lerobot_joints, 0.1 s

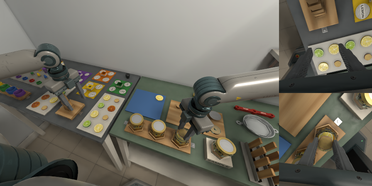R joints 105 26 -111 131 -89 70 -20, 422 -79 93, 0 0 -100, -83 -55 0, 41. L joints 99 90 -95 132 92 -92 126, 380 467 130, 0 0 -100, 99 -11 0, 74. Torso joints 707. Base. Head 20 45. Camera 131 30 584, 66 24 -71, 34 -94 0
{"right_j1.pos": 105.4, "right_j2.pos": 25.6, "right_j3.pos": -111.2, "right_j4.pos": 131.5, "right_j5.pos": -89.0, "right_j6.pos": 70.0, "right_j7.pos": -20.2, "right_grip.pos": 32, "left_j1.pos": 98.8, "left_j2.pos": 89.7, "left_j3.pos": -95.4, "left_j4.pos": 132.0, "left_j5.pos": 92.0, "left_j6.pos": -92.4, "left_j7.pos": 126.1, "left_grip.pos": 58, "t1.pos": 706.9, "forward.pos": 0.0, "left.pos": 0.0, "turn_left.pos": 0.0, "pan.pos": 19.9, "tilt.pos": 45.0}

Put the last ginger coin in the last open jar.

{"right_j1.pos": 105.2, "right_j2.pos": 25.6, "right_j3.pos": -111.3, "right_j4.pos": 131.6, "right_j5.pos": -89.2, "right_j6.pos": 70.0, "right_j7.pos": -20.2, "right_grip.pos": 31, "left_j1.pos": 98.8, "left_j2.pos": 89.7, "left_j3.pos": -95.3, "left_j4.pos": 132.1, "left_j5.pos": 92.0, "left_j6.pos": -92.4, "left_j7.pos": 126.1, "left_grip.pos": 58, "t1.pos": 706.9, "forward.pos": 0.0, "left.pos": 0.0, "turn_left.pos": 0.0, "pan.pos": 19.9, "tilt.pos": 45.0}
